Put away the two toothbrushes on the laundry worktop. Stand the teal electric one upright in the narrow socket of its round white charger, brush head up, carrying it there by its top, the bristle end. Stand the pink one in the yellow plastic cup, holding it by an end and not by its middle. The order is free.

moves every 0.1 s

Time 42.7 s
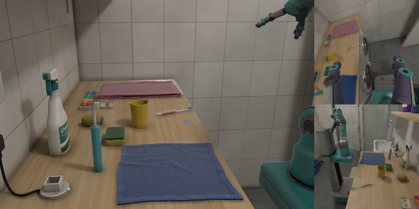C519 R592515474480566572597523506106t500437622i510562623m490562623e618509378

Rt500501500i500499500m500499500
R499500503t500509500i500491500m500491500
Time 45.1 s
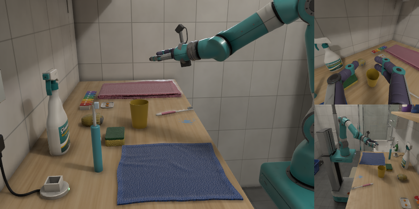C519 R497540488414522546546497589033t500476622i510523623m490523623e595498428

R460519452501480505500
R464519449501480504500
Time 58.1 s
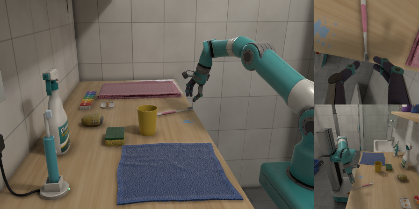C519 R538593551472594519460470586028t500478622i510521623m490521623e581537480

R505502509
hold
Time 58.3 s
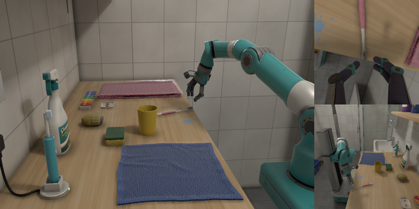C519 R540593553471594519459470586028t500478622i510521623m490521623e581540481

hold
hold
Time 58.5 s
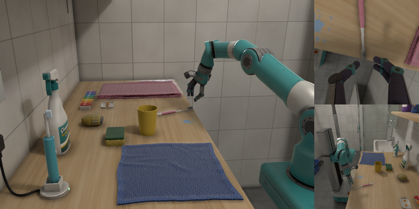C519 R540593553471594519459470586028t500478622i510521623m490521623e581540482

hold
R499503500t500503500i500497500m500497500
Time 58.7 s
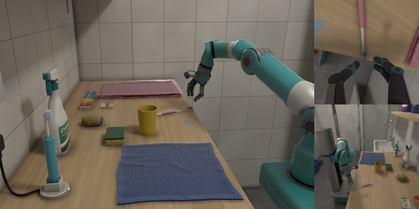C519 R540593553471594519459470586028t500478622i510521623m490521623e581540481

R498507501i500497499
R496515502i500497500
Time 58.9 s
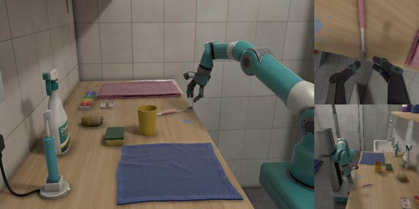C519 R539595554471594519459470586023t500481622i510518623m490518623e581541482

R495521503t500502499i500497499m500498499
R495523503t500507498i500494499m500494498
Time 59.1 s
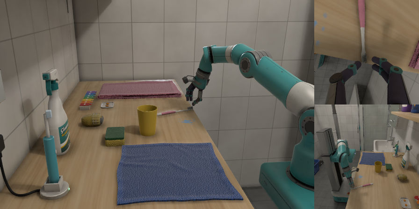C519 R538600554471594519459470586021t500482621i510517623m490517623e580543482

R496521502t500500501i500500501m500500501
R498516501i500502501m500501501
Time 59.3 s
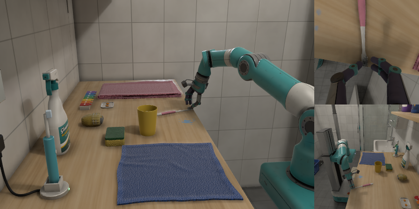C519 R537604555471594519459470586018t500484621i510516623m490516623e580546483

R499511501t500497501
R500505501
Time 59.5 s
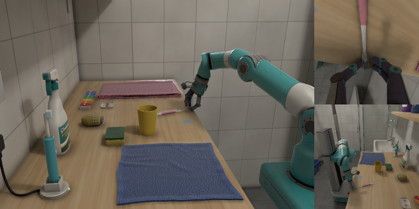C519 R537605555471594519459470586020t500483622i510517623m490517623e580547483

hold
Rt500498501
hold
Rt500502501i500495500m500496500
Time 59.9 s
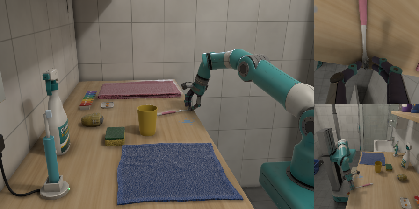C519 R537605555471594519459470586020t500483622i510518623m490517623e580547483

Rt500503501m500495500
Rt500504501i500494500m500495500
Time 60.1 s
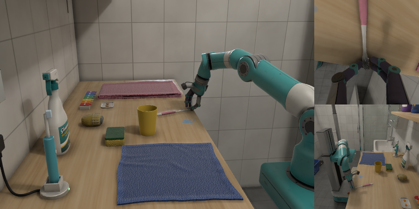C519 R537606555471594519459470586014t500485622i510514623m490514623e580547483

Rt500504500i500494500m500495500
Rt500505500i500494500m500495500
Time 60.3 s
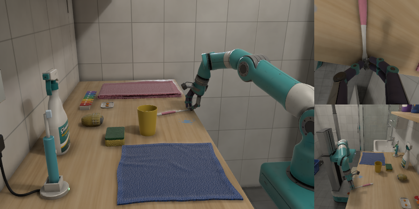C519 R537606555471594519459470586009t500488622i510512624m490511623e580547483

Rt500505500i500494500m500495500
R500501500t500499500i500500499m500497500
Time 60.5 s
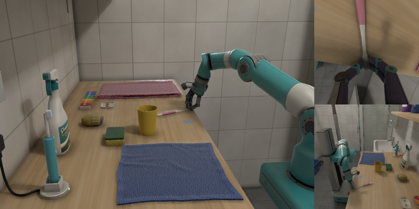C519 R537606555471594519459470586007t500489623i510510624m490510624e580547483

Rt500506497i500494497m500494497
Rt500513494i500489495m500489495
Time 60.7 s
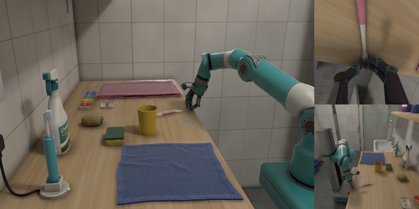C519 R537606555471594519459470586006t500489622i510510623m490509623e580547483

Rt500518491i500485493m500486493
Ri500486494
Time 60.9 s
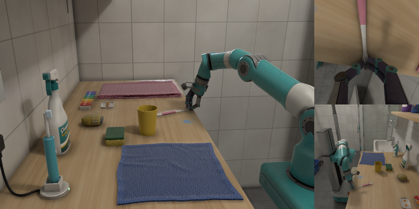C519 R537606555471594519459470586005t500490622i510509623m490509623e580547483

hold
hold
R500496499
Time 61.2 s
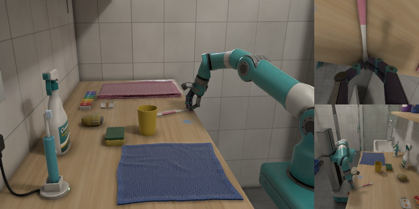C519 R537606555471594519459470586005t500490622i510509623m490509623e580547483

R501490498
R501479495501500499500
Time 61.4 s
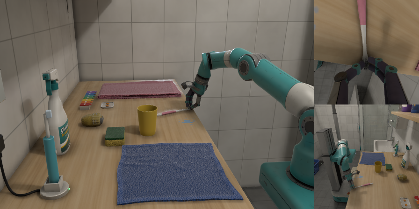C519 R538604554471594519459470586005t500490622i510509623m490509623e580545483

R501470491502499499500
R499460487504496498500
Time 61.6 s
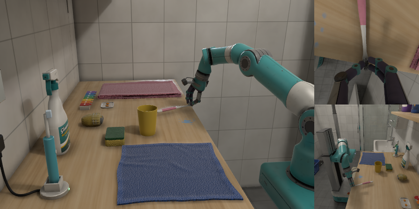C519 R538598553472594521458469585005t500490622i510509623m490509623e580540481

R496454483506493496500
R490450479510490494500
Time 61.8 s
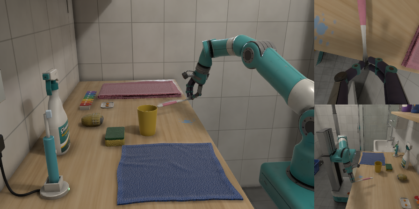C519 R537589550473593523454466582005t500490622i510509623m490509623e580533477

R485449475513488493500
R483448474516486493500
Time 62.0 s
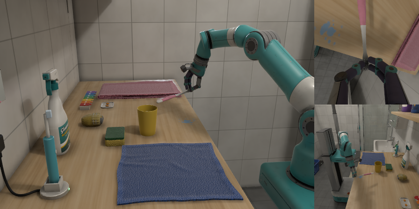C519 R534579545475592530445461574005t500490622i510509623m490509623e579525470

R482448474517485493500
R482448474518484493500
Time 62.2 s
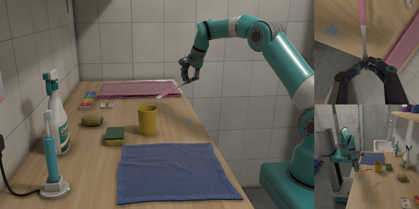C519 R531568540476589538436456563005t500490622i510509623m490509623e579517462

R481449473519484494500
R480453473520483495500
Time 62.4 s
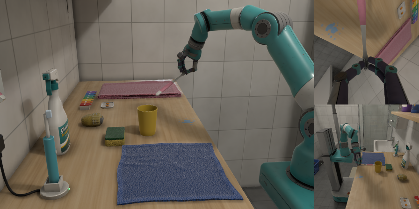C519 R527557534475585547427452548005t500490622i510509623m490509623e580511455

R478458473519483495500
R476465474519482494500
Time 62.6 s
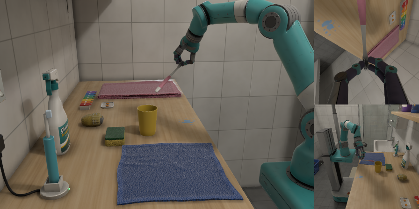C519 R522548529472578556420449532005t500490622i510509623m490509623e581507448

R475471475519482493500
R474477475518482493500
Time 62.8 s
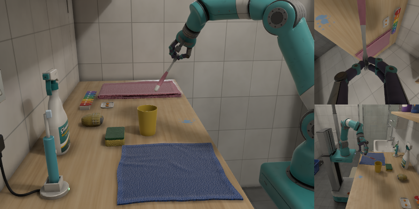C519 R517542524468572562415450514005t500490622i510509623m490509623e582505443

R473481476518481493500
R471486476518481492500
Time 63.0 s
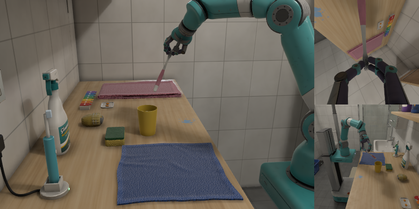C519 R511537519464565566411454496005t500490622i510509623m490509623e582503439

R471490477517481492500
R470495477517481492500
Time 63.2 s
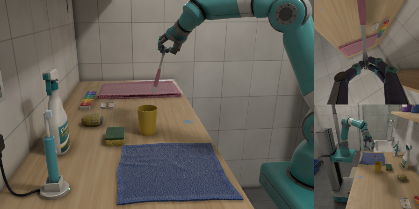C519 R505535514458559569410461479005t500490622i510509623m490509623e582503437

R469499478517480491500
R469502478516480491500
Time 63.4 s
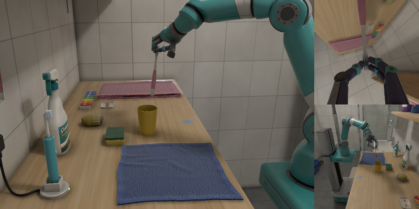C519 R498534510452554570412470462005t500490622i510509623m490509623e581503435

R469504479515481492500
R472506482513483493500
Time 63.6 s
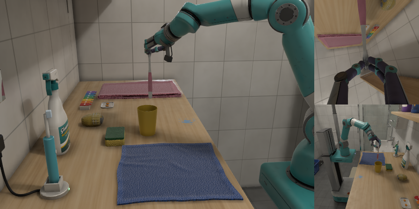C519 R492535505446549568417481448005t500490622i510509623m490509623e580503434

R477507485511486494500
R485506490508490496500
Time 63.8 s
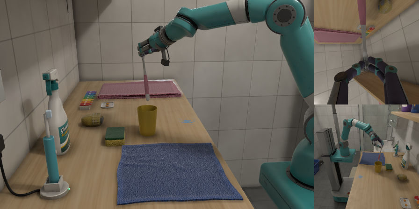C519 R487536502441546566422489438005t500490622i510509623m490509623e578504434

R491503494505494498500
R496501498502497499500
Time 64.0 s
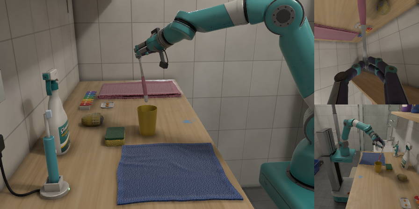C519 R485537501439545565425493434005t500490622i510509623m490509623e577504434

hold
hold
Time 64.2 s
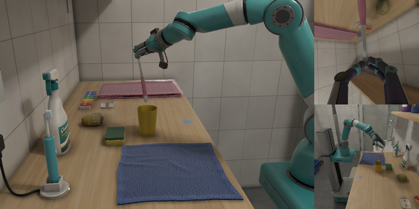C519 R484537501438545565426494433005t500490622i510509623m490509623e577504434

R500500500
R500501500
R500505500
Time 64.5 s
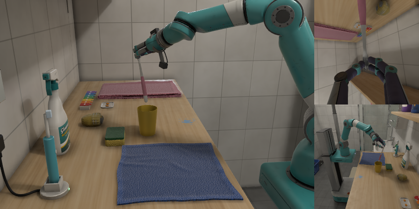C519 R484537501438545565426494434005t500490622i510509623m490509623e577504434

R501512500
R501523499
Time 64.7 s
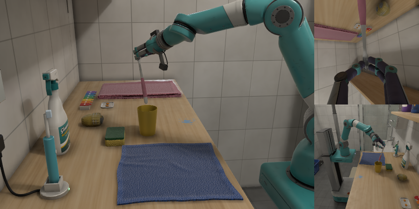C519 R484539501438545565426494434005t500490622i510509623m490509623e577504434

R501533498
R501542498
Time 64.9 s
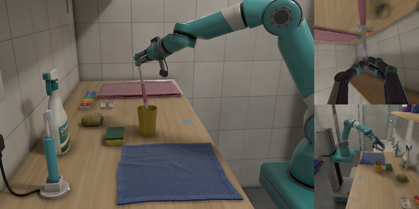C519 R484546500439545565425494434005t500490622i510509623m490509623e576505434

R502545498
R502541498
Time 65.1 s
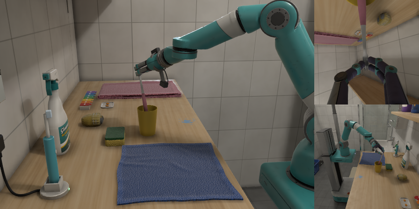C519 R485555500439545565425494434005t500490622i510509623m490509623e574506435

R501533498
R500524499
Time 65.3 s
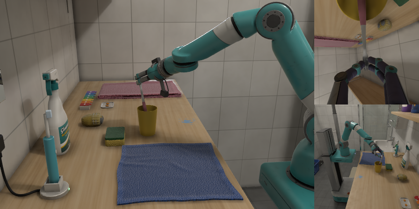C519 R485562500439545565426494433005t500490622i510509623m490509623e572507436

R500515499
R500507500
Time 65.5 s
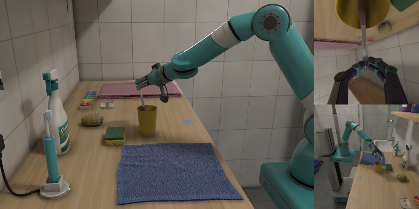C519 R485566499439545565425494434005t500490622i510509623m490509623e571508437

R500502500
hold
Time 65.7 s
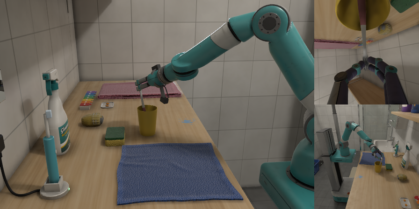C519 R485566499438545565426494434005t500490622i510509623m490509623e571508437

Rt500518491i500488495
Rt500514493i500491496m500491496
Rt500505498i500497499m500497499
Rt500499500i500501500m500501500
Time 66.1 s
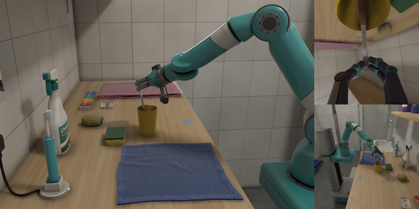C519 R485566499438545565426494434006t500489622i510510623m490510623e571508437

Rt500498500i500502500m500502500
Rt500497500i500503500m500503500
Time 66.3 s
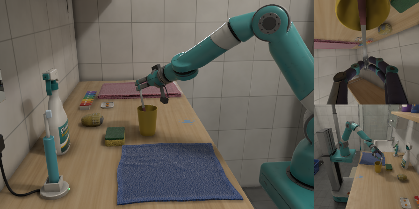C519 R485566499438545565426494434009t500488622i510511623m490511623e571508437

Rt500496500i500504500m500504500
Rt500490500i500510500m500510500
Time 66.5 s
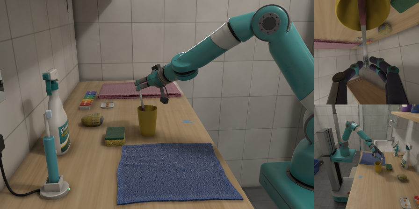C519 R485567499439545565426494434014t500485622i510513623m490513623e571508437

hold
Rt500494500m500507500
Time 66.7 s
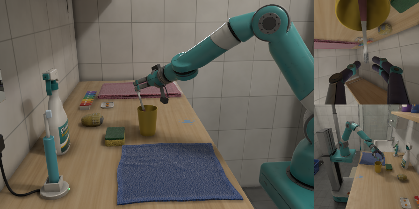C519 R485567499439545565426494434026t500479622i510519623m490519623e571508437

hold
R501500500
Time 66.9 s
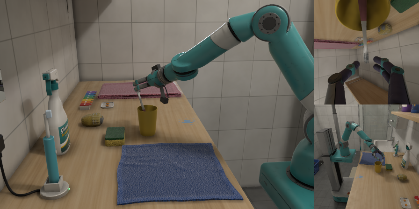C519 R485566499438545565426494434029t500478622i510521623m490521623e571508437

R504498497
R507495493
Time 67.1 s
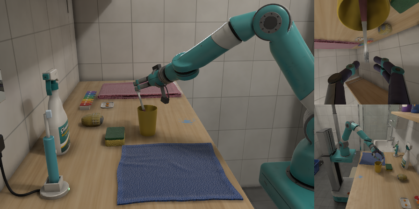C519 R486566499439545565425494434029t500478622i510521623m490521623e571508437

R513489487
R518481481
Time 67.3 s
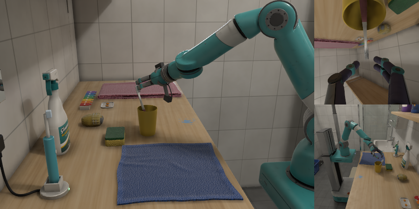C519 R489563496438545565425494434029t500478622i510521623m490521623e574506435

R522471477
R523465476
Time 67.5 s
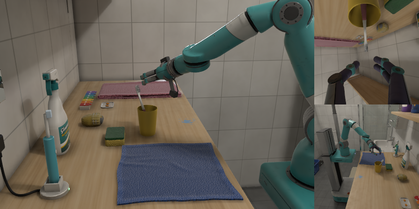C519 R494557491438545565426494434029t500478622i510521623m490521623e580502431

R521466478
R518471481
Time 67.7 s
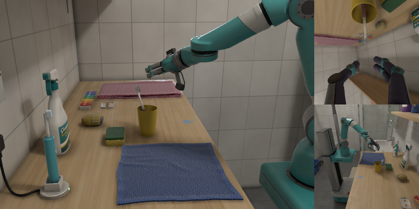C519 R498550486438545565426494433029t500478622i510521623m490521623e587499427

R512480487
R507488492
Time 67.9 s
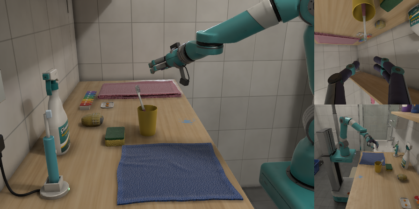C519 R500546484438545565426494434029t500478622i510521623m490521623e592498425

R503495497
hold
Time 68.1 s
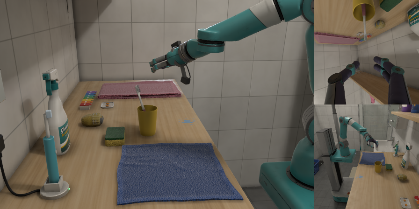C519 R501545483438545565426494434029t500478622i510521623m490521623e593498424

hold
hold
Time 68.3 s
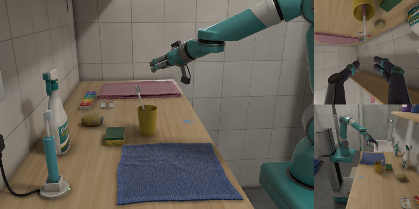C519 R501546483439545565425494434029t500478622i510521623m490521623e593498424

hold
hold
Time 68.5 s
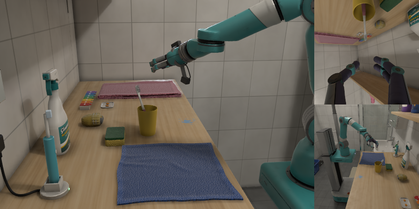C519 R500546483439545565425494434029t500478622i510521623m490521623e593498424

hold
hold
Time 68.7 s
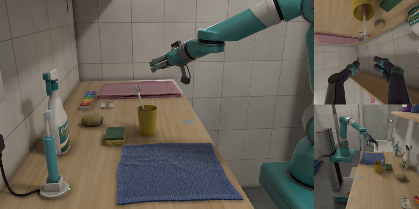C519 R500546483439545565425494434029t500478622i510521623m490521623e593498424

hold
hold
